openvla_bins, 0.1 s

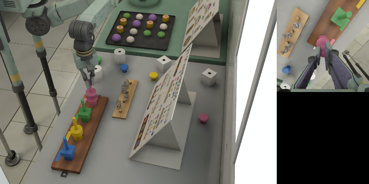R -197 -42 1403, 2 72 69, -94 25 -23, 9. Base. Camera 1081, -2 -72 -69

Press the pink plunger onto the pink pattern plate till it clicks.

128 128 128 128 128 128 0 128 128 128
